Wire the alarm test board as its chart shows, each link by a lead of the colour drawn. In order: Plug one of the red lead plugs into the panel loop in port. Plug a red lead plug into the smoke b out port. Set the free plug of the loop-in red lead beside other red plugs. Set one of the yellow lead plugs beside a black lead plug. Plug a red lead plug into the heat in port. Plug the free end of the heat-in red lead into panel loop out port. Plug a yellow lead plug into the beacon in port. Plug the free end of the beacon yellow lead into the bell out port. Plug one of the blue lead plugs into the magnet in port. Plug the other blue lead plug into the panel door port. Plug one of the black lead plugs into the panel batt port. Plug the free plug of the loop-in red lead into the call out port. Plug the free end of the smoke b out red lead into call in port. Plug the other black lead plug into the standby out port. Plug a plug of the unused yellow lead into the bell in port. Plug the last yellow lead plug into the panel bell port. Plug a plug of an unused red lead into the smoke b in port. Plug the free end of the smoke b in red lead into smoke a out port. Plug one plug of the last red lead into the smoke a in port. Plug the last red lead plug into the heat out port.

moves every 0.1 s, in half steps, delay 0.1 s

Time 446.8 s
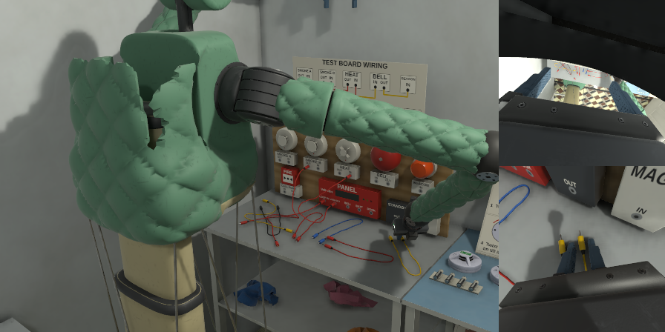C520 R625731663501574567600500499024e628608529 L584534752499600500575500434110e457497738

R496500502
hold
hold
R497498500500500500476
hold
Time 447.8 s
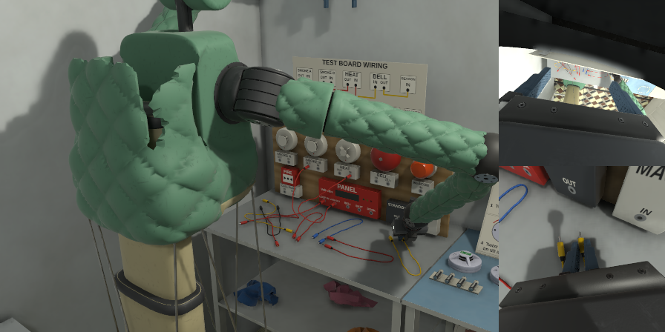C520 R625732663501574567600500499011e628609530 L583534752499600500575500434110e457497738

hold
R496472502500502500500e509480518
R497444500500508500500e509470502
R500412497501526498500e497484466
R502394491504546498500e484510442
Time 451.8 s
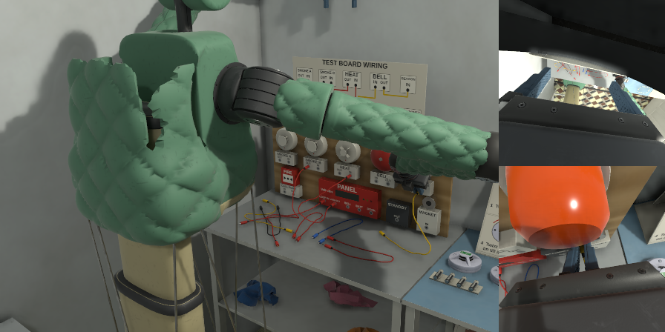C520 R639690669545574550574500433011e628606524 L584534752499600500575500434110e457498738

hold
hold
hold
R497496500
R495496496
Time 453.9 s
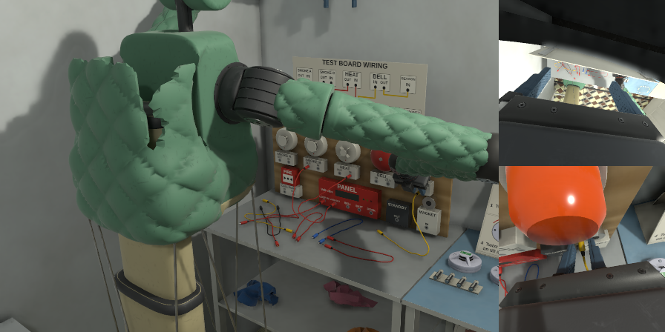C520 R639690669545573551575500433025e627606522 L583534751500600500575500434110e457497738

R480474483
R462456468499490502500
R433448452496470502500
R416456445495450503500e491446435
R411478451493436505500e493446450
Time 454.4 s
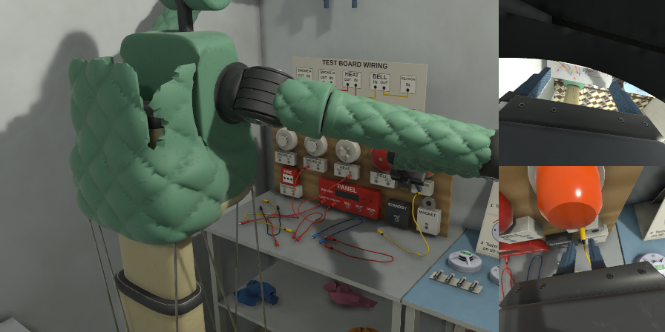C520 R632683663540574554580500440025e626601514 L584534752499600500575500434110e457497738

R413492466492428504500
R416500482490426502500
R422510497490428502500
R432534519492432501500
R452562535493440502500
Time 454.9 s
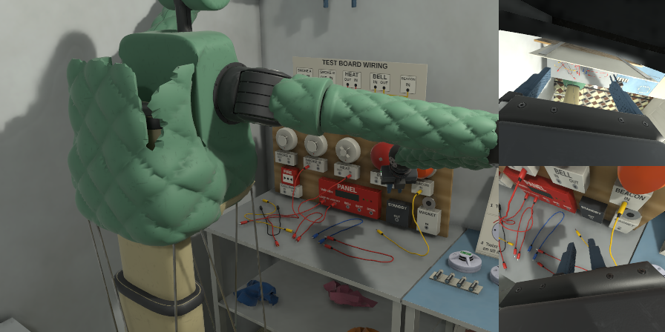C520 R611682655503579561600499496025e625590505 L583534751500600500575500434110e457498738

R485590542494458500500e529524600
R514606543497476500500e523536597
R524610536498486499500e515546591
R522604529498492499500e510546584
R514578517
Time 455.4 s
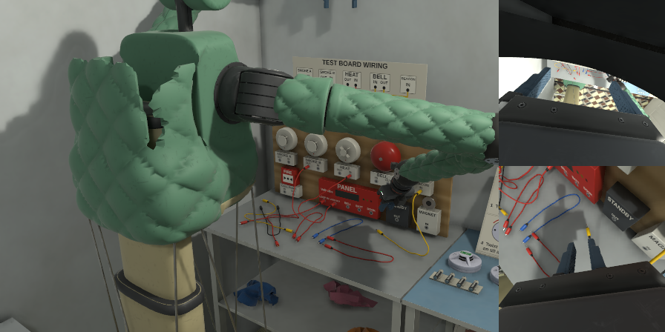C520 R610708665482582555595500530025e630598528 L584534752499600500575500434110e457497738

R504552508
R497528500500500500500
R496508499
R496502499
hold
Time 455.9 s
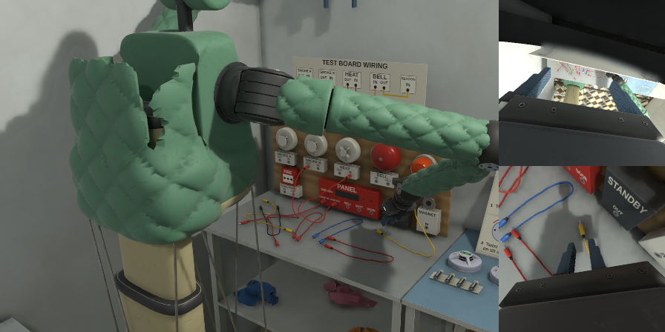C520 R611718667482582555595500531025e630602532 L583534752500600500575500434110e457497738

hold
hold
hold
hold
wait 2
R496496499
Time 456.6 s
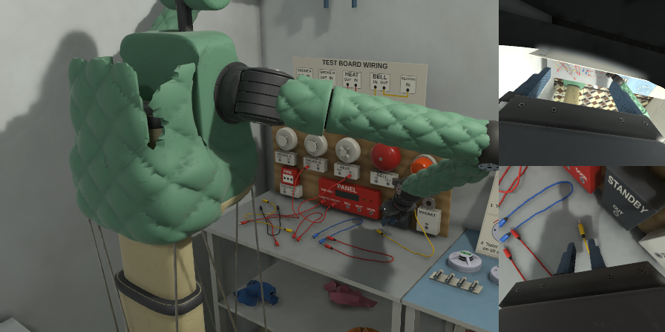C520 R611718667482582555595500531025e630602532 L583534752500600500575500434110e457497738

hold
R496496499
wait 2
R491512514500496497500
R487530531500494497500
R482548543500492500500
R484552544500494500500
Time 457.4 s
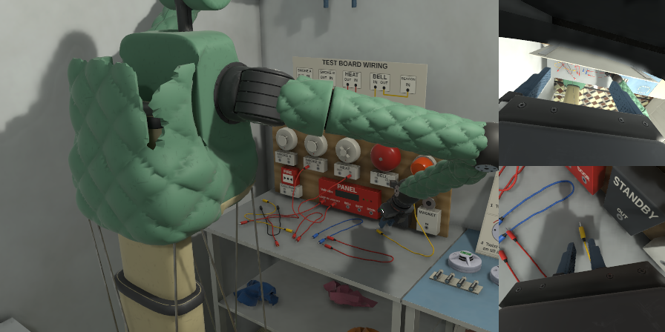C520 R610723671481582554594500534025e630604536 L583534752500600500575500434110e457497738

R485546537e497534568
R487532525
R490516515
R493506505
R496498502500498500500
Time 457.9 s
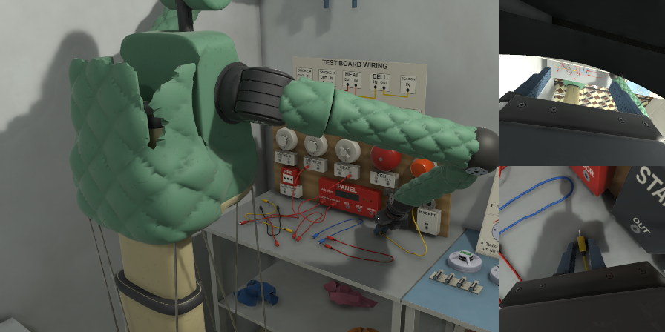C520 R608733678480582554593500536025e630611547 L584534752499600500575500434110e457497738

hold
hold
hold
hold
hold
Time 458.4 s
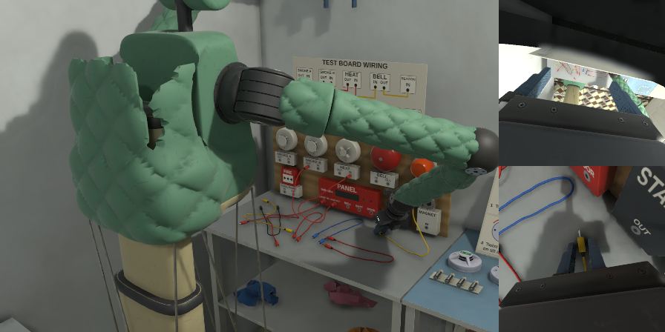C520 R608733678479582553593500536025e630611548 L583534752499600500575500434110e457497738

hold
hold
hold
R494496500
R495496503
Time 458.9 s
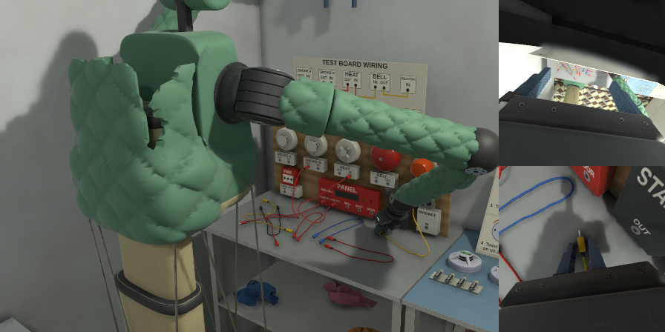C520 R608733678479582553593500536025e630611548 L583534752500600500575500434110e457497738

hold
hold
R496496499500500497476
hold
hold
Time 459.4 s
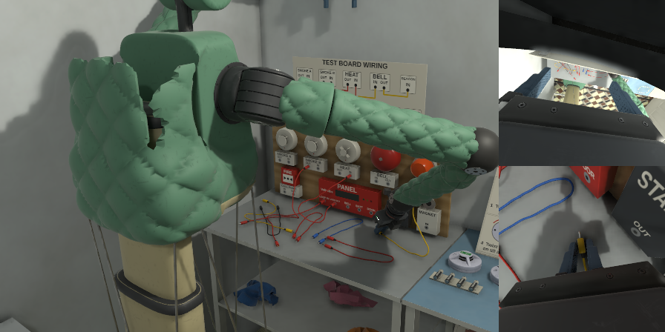C520 R607732679480582553593499537011e630611548 L583534752499600500575500434110e457497738

hold
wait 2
R494472500500502500500
R494442500
R496406499500508500500
R493388499500516500500
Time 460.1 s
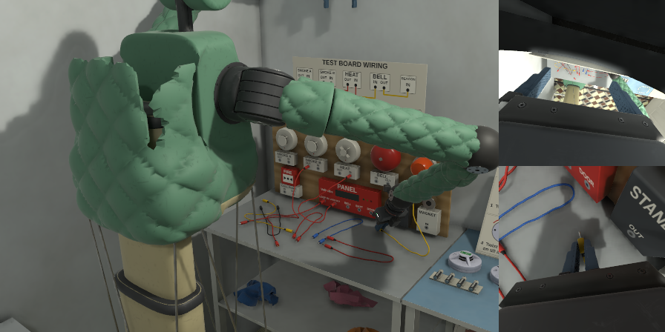C520 R607727679480582554593499536011e630608546 L584534752499600500575500434110e457497738

R489380501500528500500e499486455
R483386501500540500500e492508457
R480400502500552500500
R481414505500560500500
R485438503500564500500
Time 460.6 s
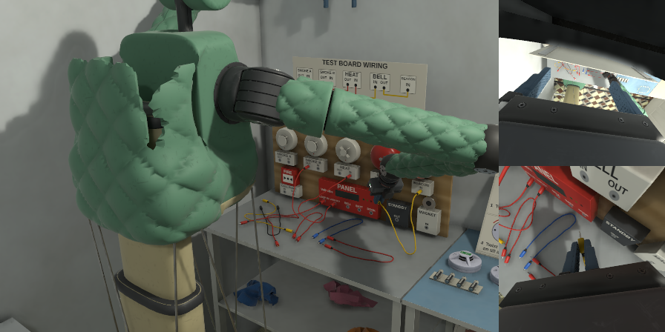C520 R605699679496582557600499508011e630605533 L583534751500600500575500434110e457497738

R493454502503570500500
R503472503503576500500e492546535
R517488511501576498500
R528496523500564497500
R530502530498538499500
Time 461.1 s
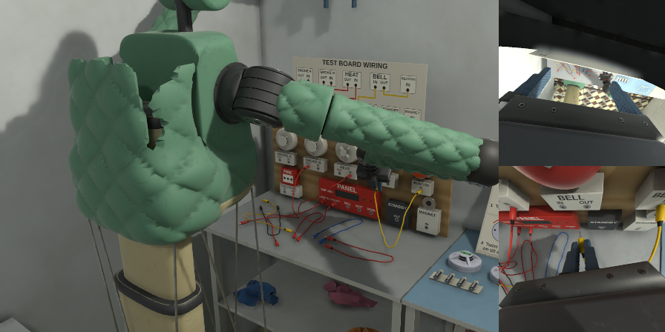C520 R606689680530582550586500448011e627615536 L583534752499600500575500434110e457498738

R528502529500516500500
R517500520
R505498507500502500500
hold
hold
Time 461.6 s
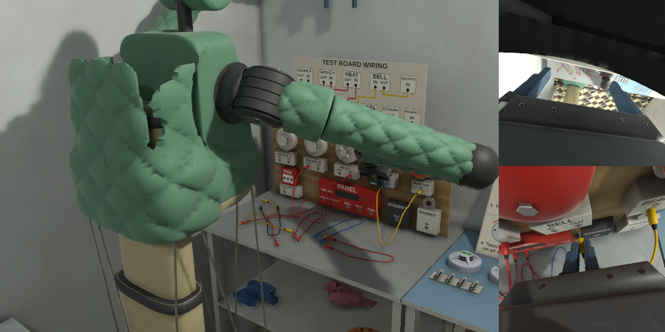C520 R612690686538582543575500434011e627619543 L584534752499600500575500434110e457497738

hold
hold
hold
hold
hold
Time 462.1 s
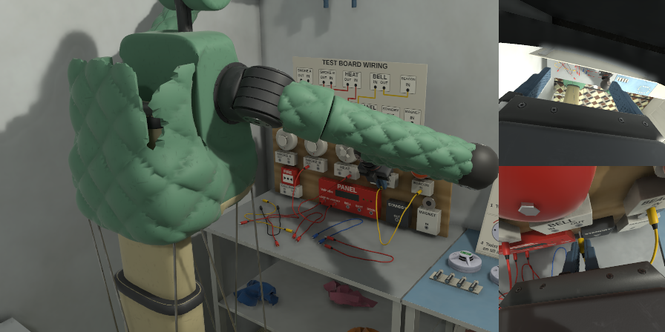C520 R611690686538582543575500434011e627619544 L583534752499600500575500434110e457497738

R497496500
R498496499
hold
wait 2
R505498507
R511498512
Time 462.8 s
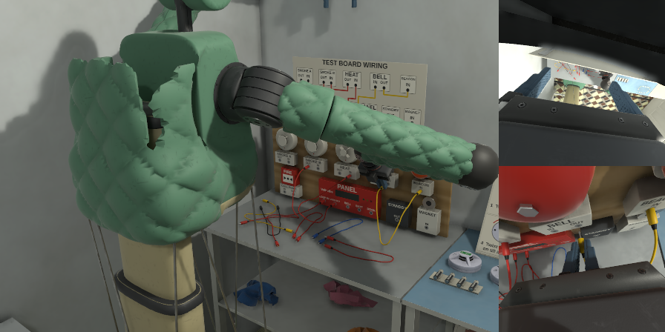C520 R612690686538582543575500434011e627619544 L583534752500600500575500434110e457497738

R513498516e502498525
R511496515
R510496513500500500500
R513496516
R516496518
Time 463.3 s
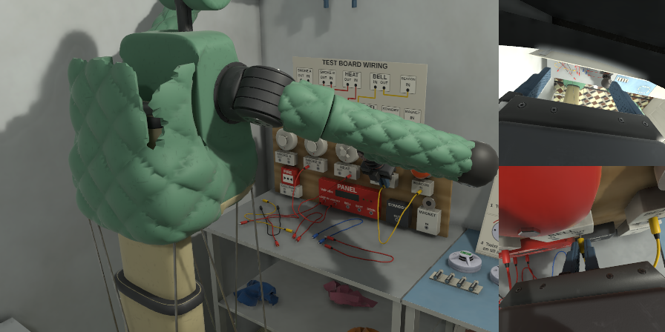C520 R615691689538582543575500434011e627618546 L583534752500600500575500434110e457497738

R517496520
R514496517
R511496512
R508496509
R506496505
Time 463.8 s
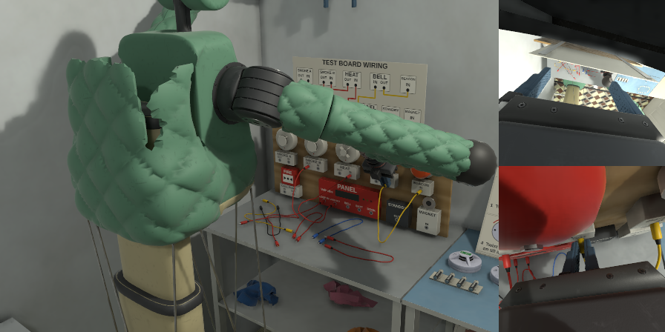C520 R616690691537583542575500434011e627618548 L583534751500600500575500434110e458498738

hold
hold
R505496507
hold
R503496505
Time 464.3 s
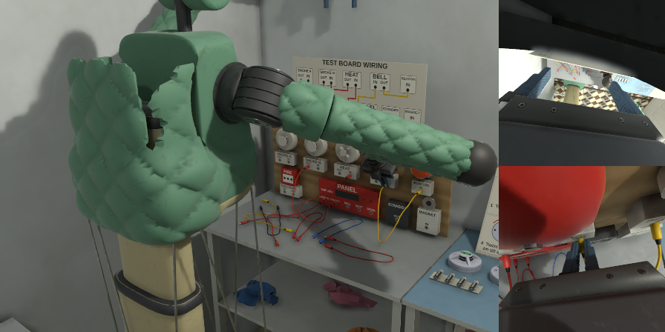C520 R616691691537583542575500434011e627619548 L583534752499600500575500434110e458498738

R502496501
R497496497
R495496496
hold
hold
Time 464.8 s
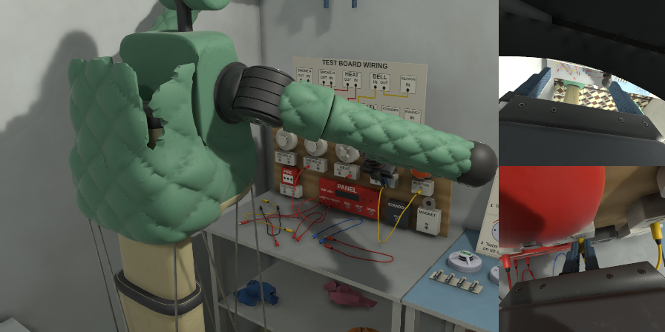C520 R616691691538582543575500434011e627619547 L584534752499600500575500434110e457497738

hold
hold
R495496496500500500513
hold
hold
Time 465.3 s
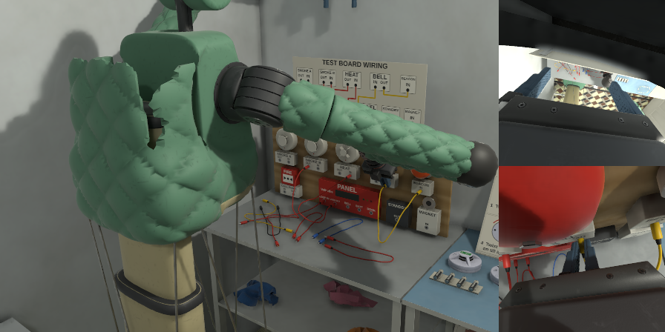C520 R616691690538582543575500434011e627619547 L583534752500600500575500434110e457497738

hold
hold
hold
R493486496
R482466485
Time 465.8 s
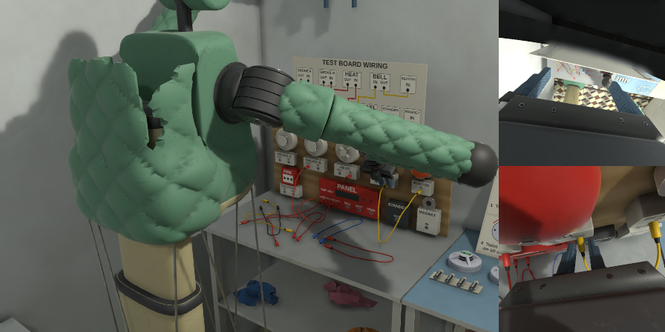C520 R616690690538582543575500434024e627619546 L583534752500600500575500434110e457497738

R465452473500486500500e508472481
R449450465500462500500
R442462467500442500500
R442488475500430500500
R446506483500424500500e508460472
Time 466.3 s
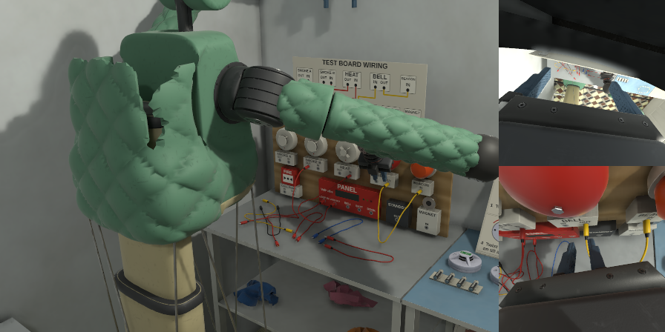C520 R607681683528582550588500452024e629611537 L583534752500600500575500434110e457497738

R449514486500422500500
R452514486500422500500
R452514483500424500500
R452510483500428500500
R451510480499430502500e512466529
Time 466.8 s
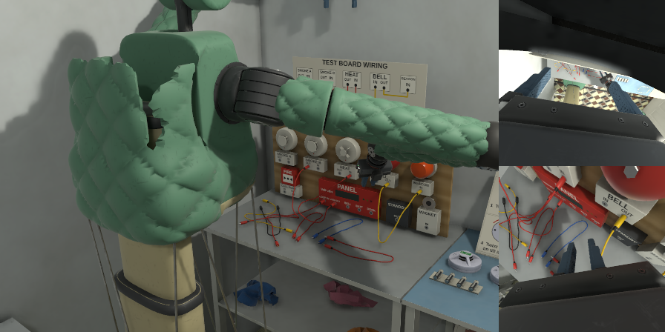C520 R595685679491582557599499517024e630601531 L584534752499600500575500434110e457497738

R451510480499432502500e512472539
R449508480500430500500
R446512481500428500500
R440512481499424502500
R439512480499422502500e503524562
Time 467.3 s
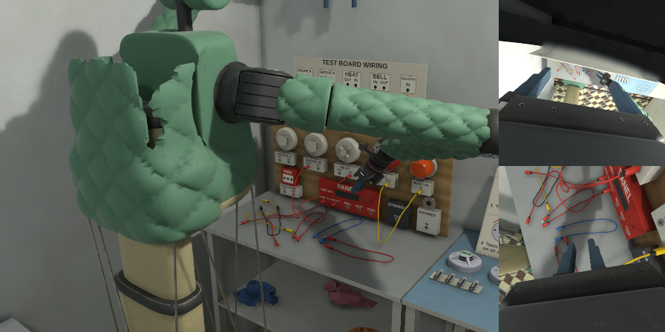C520 R583688673460582540570499571024e632596536 L583534752500600500575500434110e457497738

R433512480500422500500e502524572
R431514479500422500500e501522579
R430514481500422500500
R428512484500420500500
R429516488498420499500e492524609
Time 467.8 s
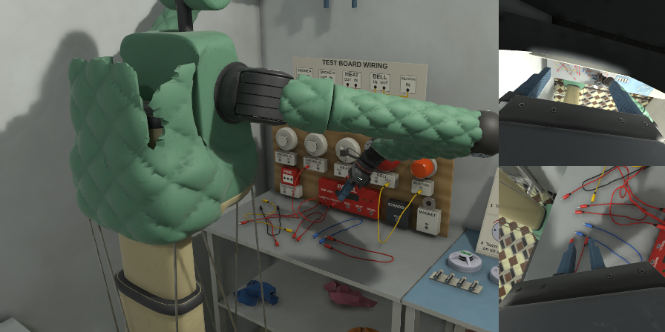C520 R567692668443582506510500600024e632601552 L584534752499600500575500434110e457497738

R438522493498422499500e487524615
R455536504500422500500e480528624
R474554515500424500500e473532626
R504572529498438499500e466538618
R526586540498454499500e462542604
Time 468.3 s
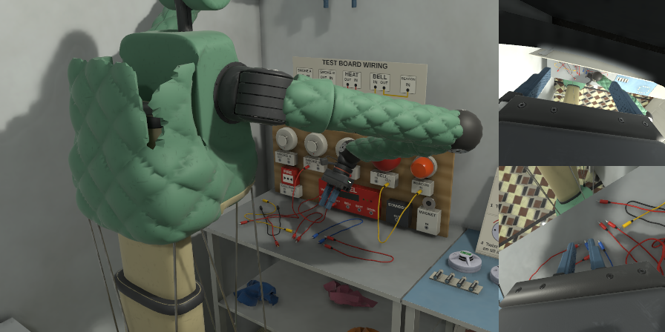C520 R554700668452582468444499583024e628607579 L583534752499600500575500434110e457497738

R530580533501472498500e468540572
R517556517501488498500e477532543
R505534504501496498500
R500514500
hold
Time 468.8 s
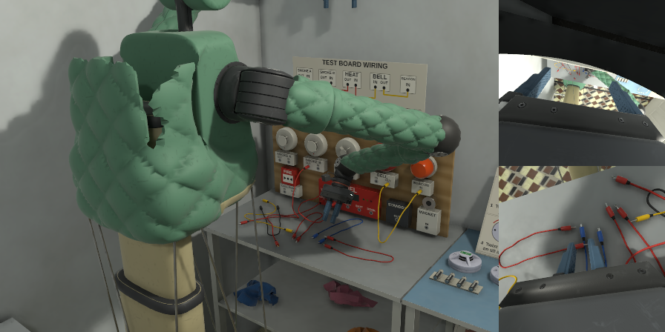C520 R559718674461581457426500567024e622614593 L583534752499600500575500434110e457497738

hold
R499498502
hold
hold
hold
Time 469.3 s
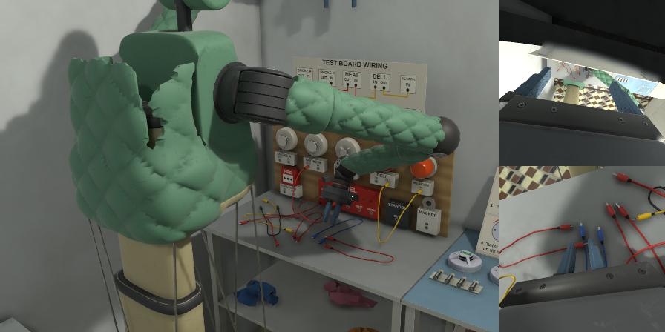C520 R559718675461582457426500567024e622615593 L583534752499600500575500434110e457497738

R488514490500498500500
R477532481
R471548473500498500500
R471550473501498498500e484532510
R473546473
